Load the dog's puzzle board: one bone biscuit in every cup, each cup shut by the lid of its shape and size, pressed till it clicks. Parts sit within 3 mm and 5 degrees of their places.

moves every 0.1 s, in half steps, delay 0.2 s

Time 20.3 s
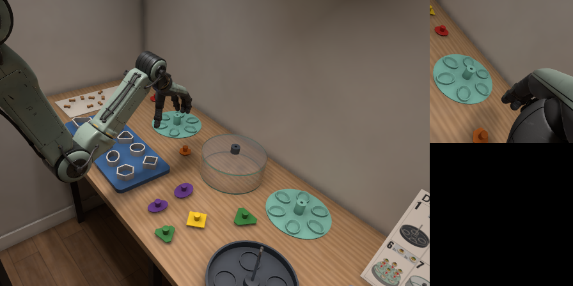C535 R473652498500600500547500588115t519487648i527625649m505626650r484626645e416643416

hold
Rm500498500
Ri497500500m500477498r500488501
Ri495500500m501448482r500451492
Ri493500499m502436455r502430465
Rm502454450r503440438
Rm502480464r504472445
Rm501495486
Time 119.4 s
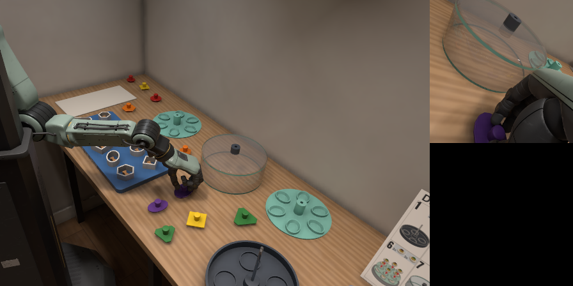C535 R492694454500600499598500522020t519536649i531575650m508576650r487548580e379642455

Rt500501500i500498500m500495500
Rt500502499i500497499m500499499
Rt501508497i499495498m500498498r500500499
Rt501514496i499493497m500496497r500500496
Rt501517495i498491497m500494497
Rt502515496r500500496
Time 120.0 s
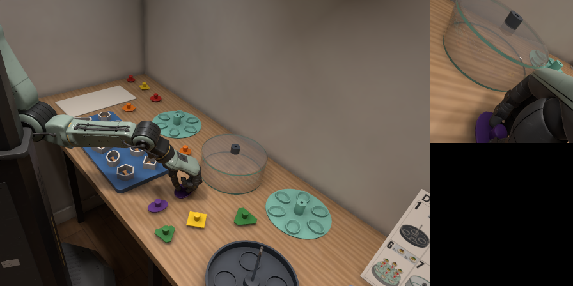C535 R492695454500600499598500522013t520539649i531571650m508571650r487548580e379642455

Rm500494498r500500497
Rr500500497
Rr500500497
Rr500501497
hold
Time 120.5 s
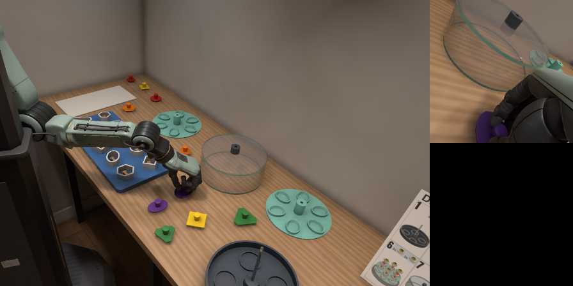C535 R492695454500600499598500522011t519540649i531570650m508571650r487548574e379642455

Rr500501497
R500494500
R498478501500502500500r500501497
R490460510
R468450533500504500500
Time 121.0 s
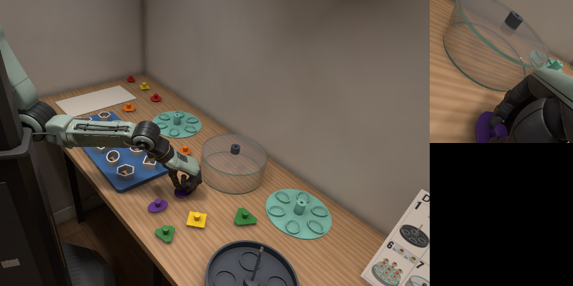C535 R492695454500600499598500522011t519540649i531570650m508571650r487550570e379642455

R446448554500506500500r500501499
R434458568500508500500
R428470573501508502500
R425478576501508502500
R426482577501508502500
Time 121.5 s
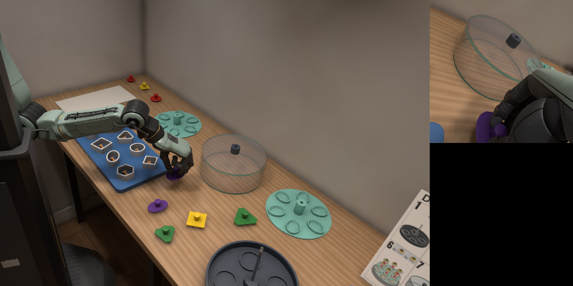C535 R482683464501600499599499517011t519540649i531570650m508571650r487551567e369645459

R424488578501508502500
R424492578501508502500
R423496577501506502500
R424498578501506502500
R424500578501508502500
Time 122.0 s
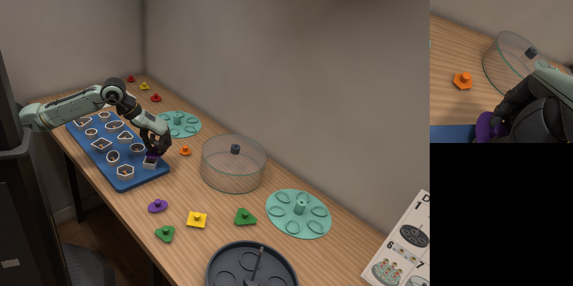C535 R461678485501600500600499509011t519540649i531570650m508571650r487551567e351648461

R424500578501508502500
R425500576501506502500
R425500576501506502500
R426502577501508502500
R428502576501508502500
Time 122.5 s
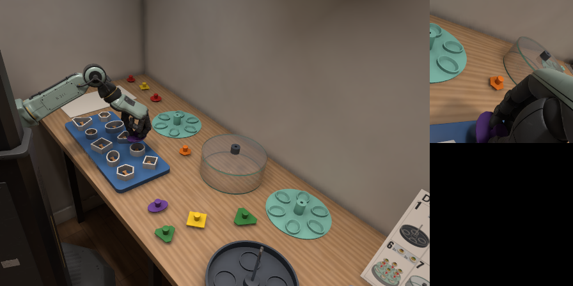C535 R440678506501600500600499502011t519540649i531570650m508571650r487551567e340648458

R428502576500506503500
R429502575500506503500
R436506567501506502500
R448512554501504502500
R471520531
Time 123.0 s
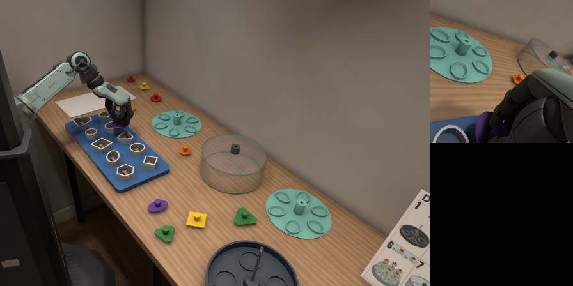C535 R420678526501600499600499494011t519540649i531570650m508571650r487551567e342648457

R490524513501502504500
R498516504
hold
hold
hold
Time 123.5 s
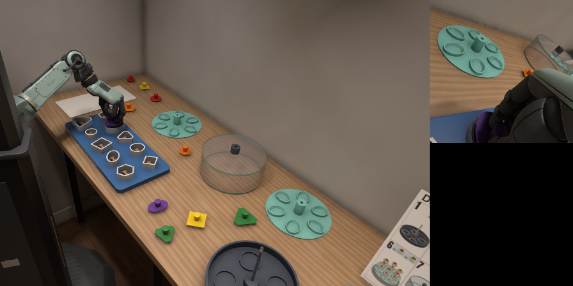C535 R413682534500600500600500491011t519540649i531570650m508571650r487551567e343648459

R502502499
R502504499
R502506499
R500508500
R500510500
R500512500
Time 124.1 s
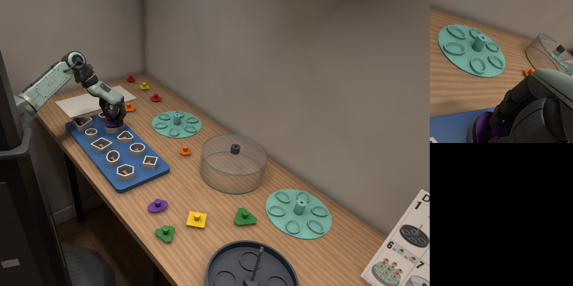C535 R413683534500600500600500491011t519540649i531570650m508571650r487551567e343648459

R500512500
R499512498
R499512498t503515496
R499518498
R499520498
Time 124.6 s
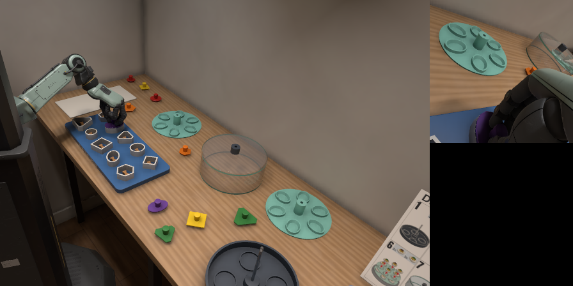C535 R413685534500600500600500491011t519540649i531570650m508571650r487551567e343648458

R499526498t501514495
R501502502500500500500
R500500500
R500502500497500500500
hold
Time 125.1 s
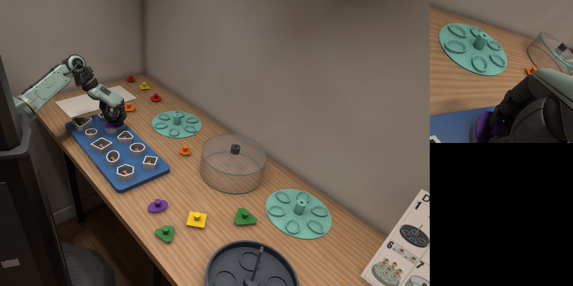C535 R413686534500600501600500491011t519541648i531571650m508571650r487551567e343648458

hold
hold
R499500498t501513497i499493498m500495498
R499498498t501505499i499497499m500498499
Rt500499500i500501500m500501500
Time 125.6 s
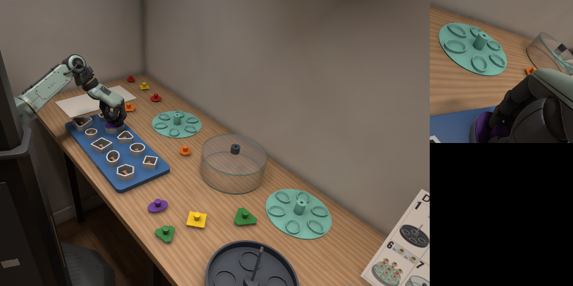C535 R413686534500600500600500491011t519540648i531570650m508570650r487551567e343648458

hold
Rt500499500i500501500
R500494500t500499500m500501500
R500480500t500498500i500502500m500502500
R502466506500498500500t500494499i499507499m500507499r500499502
R512460534500492500500t500491500i500512499m500510499r500499506
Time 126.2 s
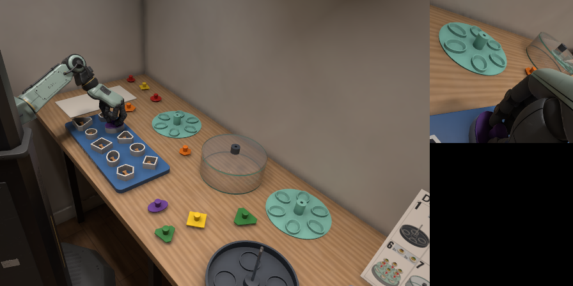C535 R413685534500600500600500491015t519538649i531573651m508573650r487551567e343648458

R524462565500484500500t500493500i500509500m500508500r500497508
R533474586500480500500i500504500r500498508
R537488598500480500500r500499506
R539496600500480500500r500500504
R537498598500478500500i500499500
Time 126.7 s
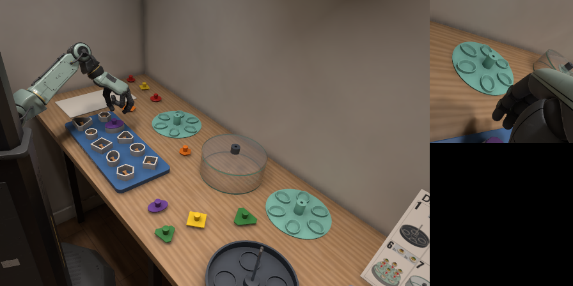C535 R418676546500600500600500502034t519530648i531584650m508583650r487548575e349647469

R536498599502478499500
R537500601502478499500r500500501
R537504601503480500500
R539506600503480500500
R537510598502478499500
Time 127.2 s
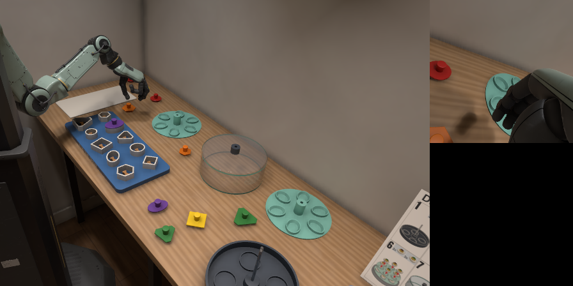C535 R428676574500600499598500522034t519529648i531582650m508583650r487548579e360642490

R537514598502478499500
R534520591504480499500
R532524585504482499500
R526530574502484499500
R523536564502484499500
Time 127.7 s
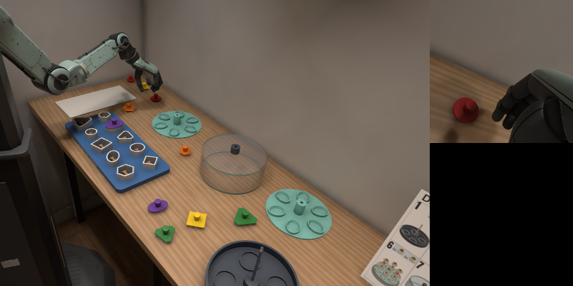C535 R438679601499600499591501540034t519529648i531582650m508583650r487548580e371631510

R514540540504488499500
R505536516504494499500
R500524503
hold
hold
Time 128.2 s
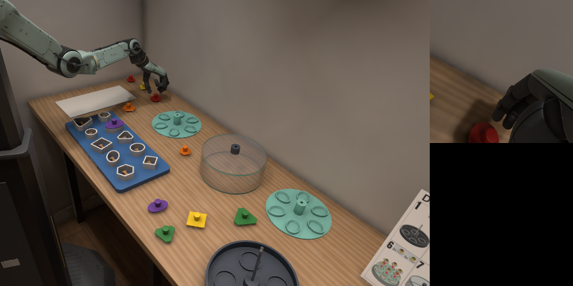C535 R443688615500600499586501551034t519529648i531582650m508583650r487548580e378620521

hold
R501514502m500499500
R503526500t500504500i500496500m500496500
R503528500i500495500m500495500
R501522502t500504500i500495500m500495500
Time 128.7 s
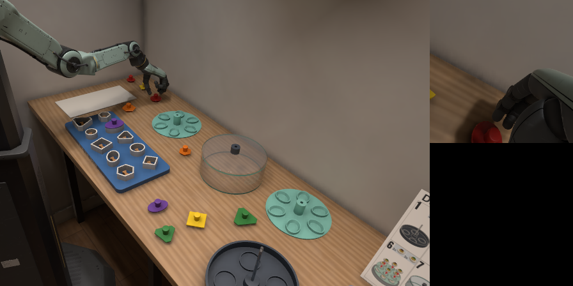C535 R443690615500600500586500551034t519529648i531582650m508583650r487548580e378620521

R500512500t500504500i500495500m500495500
Ri500495500m500495500
Rt500503500i500495500m500495500
Rt500503500i500495500m500495500
Rt500504500i500495500m500495500
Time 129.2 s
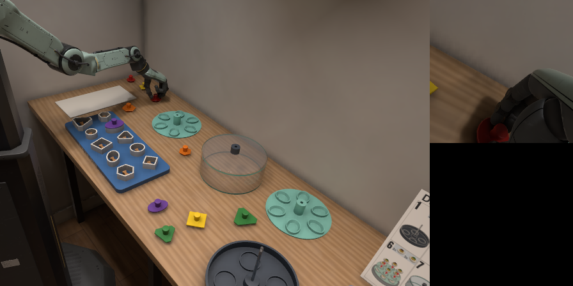C535 R444695615500600500586500551021t519535648i531575650m508575650r487548580e379619522

Rt500504500i500494500m500495500
Rt500501499i499498499m500499499
Rt501507498i499497498m500497498r500500498
Rt501513496i498495497m499496497r500500496
Rt501514496i499494498m499494497
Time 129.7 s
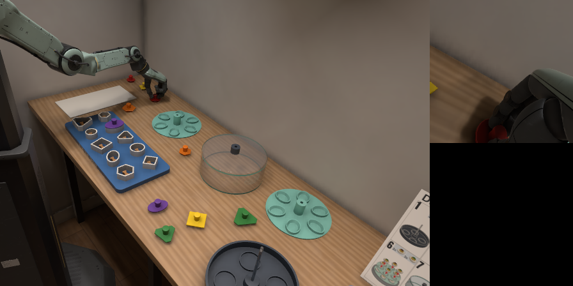C535 R444695615500600500586500551014t519537649i531570651m508570650r487548580e379619522

Rr500500496
Rr500500497
Rt501512497i499493498r500500497
Rr500501497
R500496500
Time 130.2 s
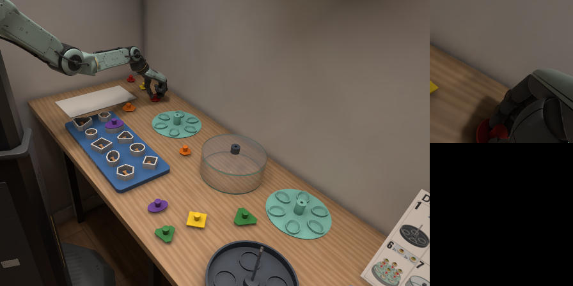C535 R444695615500600500586500551011t519539648i531570650m508569649r487549574e379619522

R500482500m500495498r500501497
R499466496
R498460476r500501497
R499460454
R501462440
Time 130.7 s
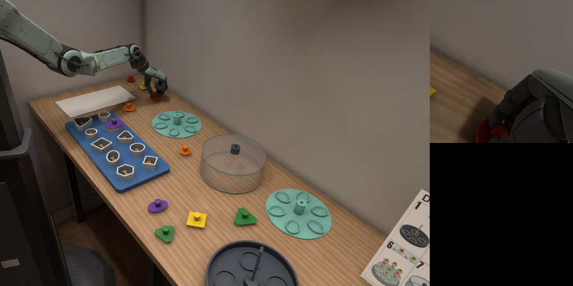C535 R444691614500600500586500551011t519539648i531570650m508569649r487550570e378620521

R500468426498498501500r500501499
R500474413
R499478406
R500482400
R500488398
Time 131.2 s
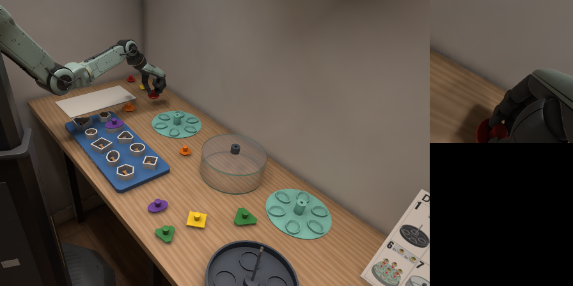C535 R444682597500600500586500552011t519539648i531570650m508569649r487551568e373632505

R500490398498498501500
R499494396
R499496396
R500498395
R502500396
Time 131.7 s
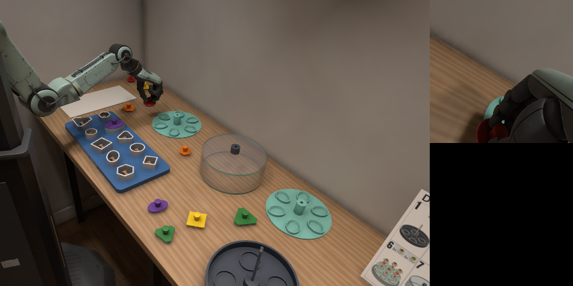C535 R444678570500600501585500553011t519539648i531570650m508569649r487551568e366642486

R500502398498498501500
R500502398
R500502398
R500500398
R500500398499500498500
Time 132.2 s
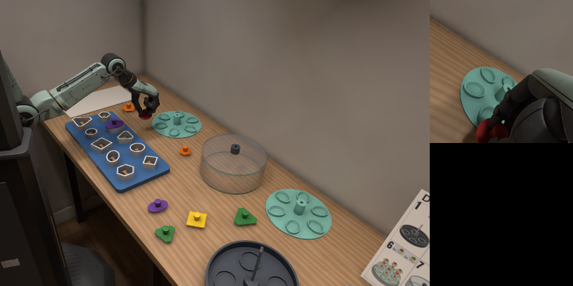C535 R444678541500600501584500554011t519539648i531570650m508569649r487551568e357647470

R500500398499498498500
R500500400
R499502403
R500506413
R499512432
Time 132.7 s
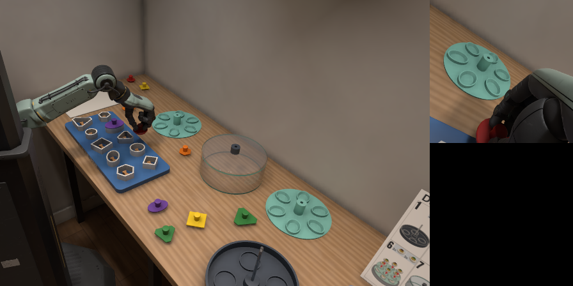C535 R444678513501600501584499555011t519539648i531570650m508569649r487551568e346648461

R500520462
R500524487
R500516497
R500506500
hold
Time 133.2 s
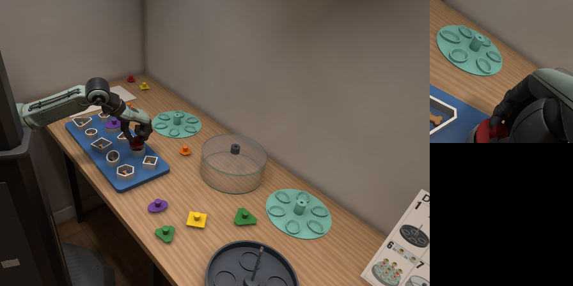C535 R444682498500600500584499554011t519539648i531570650m508569649r487551568e340648459

hold
hold
R500502500
R501504502
R501508502
R500510500
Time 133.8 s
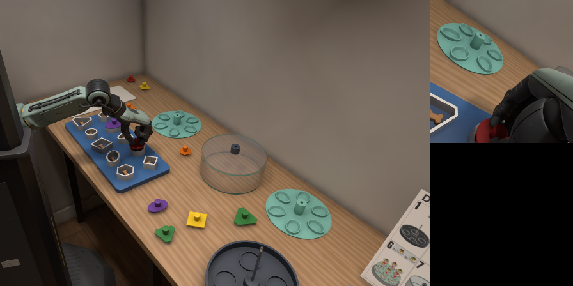C535 R444683498500600500584500554011t519539648i531570650m508569649r487551568e340648459

R500510500
R500510500
R500512500
R500512500
R499514498
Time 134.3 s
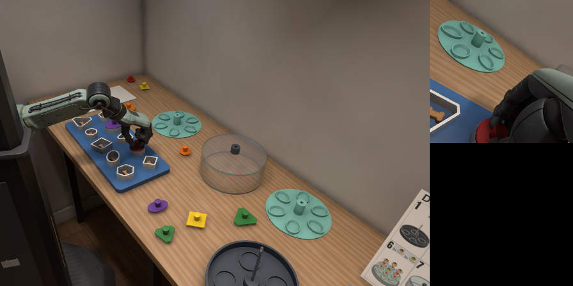C535 R444685498500600500584500554011t519539648i531570650m508569649r487551568e339648459

R499518498
R500522500
R498526501
R500500500
hold
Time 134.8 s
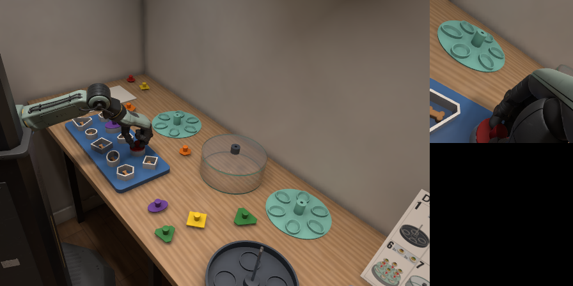C535 R444686498501600501584499554011t519539648i531569650m508569649r487551568e339648459

R501502502
hold
hold
hold
R498500501t501506499i499497499m500497499
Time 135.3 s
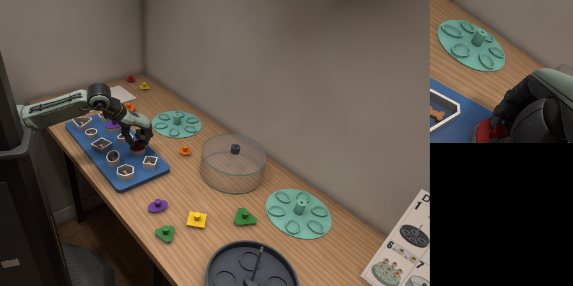C535 R444686498500600500584500554011t519539648i531570650m508569649r487551568e339648459

R497498500t500501500i500501500m500499500
Rt500499500m500501500
hold
Rt500499500i500501500m500501499
R500494500t500498500
R500480500t500495500i500505500m500505500r500500501
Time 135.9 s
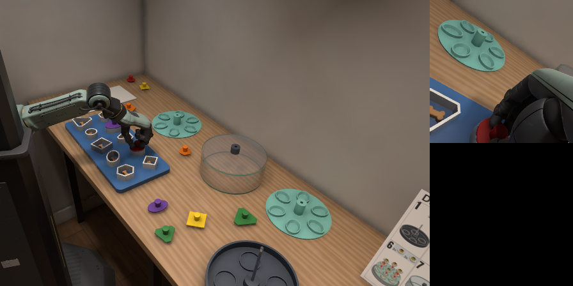C535 R444686498500600500584500554014t519538648i532571650m508571650r487551568e339648459

R504464502t500492500i500511499m500511499r500498505
R526450507t501492500i499511499m500512499r500499506
R555444515500502500500t501496500i499506500m500507500r500499506
R583458521498504501500m500501501r500499506
R600482525498506501500r500499506
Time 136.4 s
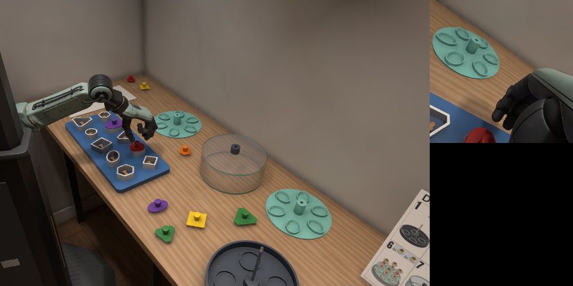C535 R448677499501600500584499554034t519530648i531583649m508583649r487550573e343648460

R604500527r500499504
R602512526502504499500
R598526524502504499500
R590540523502504499500
R571552518500504497500
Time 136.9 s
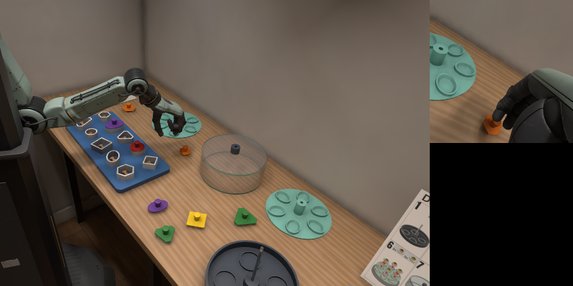C535 R475675506499600500586501551034t519529648i531583650m508583650r487549579e370644466

R548556512500504497500
R523548507
R504536502
R497520500
R497508500
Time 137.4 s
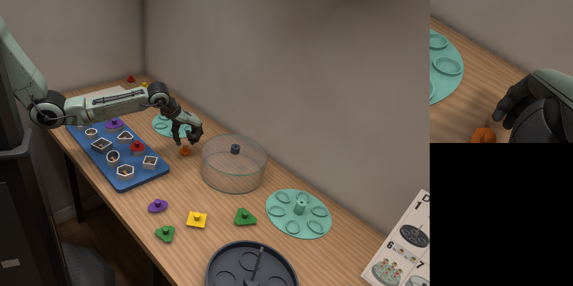C535 R489687510499600500588501548034t519529648i531583650m508583650r487549579e383640470

hold
hold
R502512499i500499500m500498500
R502526499t500504500i500495500m500495500
R500528500m500495500
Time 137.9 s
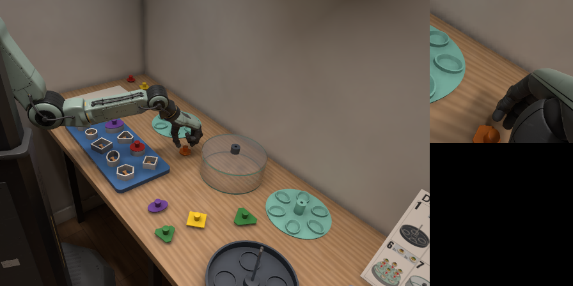C535 R489690510500600500588500548034t519529648i531583650m508582650r487549579e382640470

R500522500i500495500m500495500
R500512500t500503500i500495500m500495500
Rt500503500i500495500m500495500
R499500498t500503500i500495500m500495500
Rt500503500i500495500m500495500
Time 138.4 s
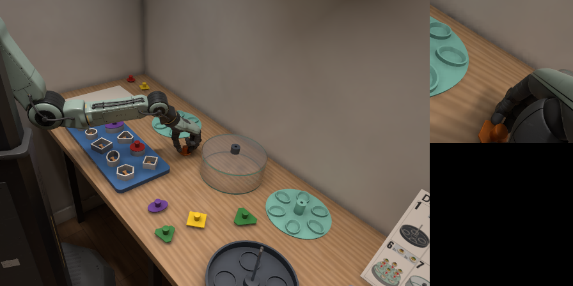C535 R489695510500600500588500548022t520534648i531575650m508575650r487549579e382640470

Rt500504500i500495500m500495500
Ri500495500m500495500
Rt500501500i500499500m500499500
Rt500506498i499498498m500497498r500500499
Rt501512497i499496498m500495497r500500496
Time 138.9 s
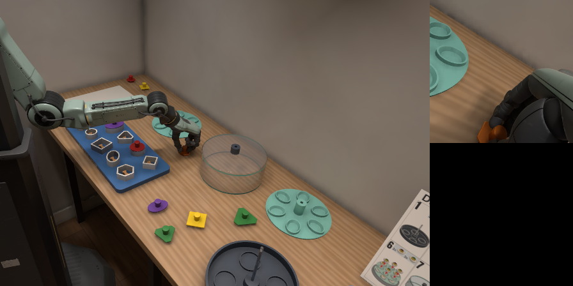C535 R489695510500600500588500548014t520536649i531569651m508569651r487549579e381640470

Rt501514496i499494498m500494497
Rr500500496
Rt501513496i499492498m500493497r500500497
Rr500500497
Rr500501497
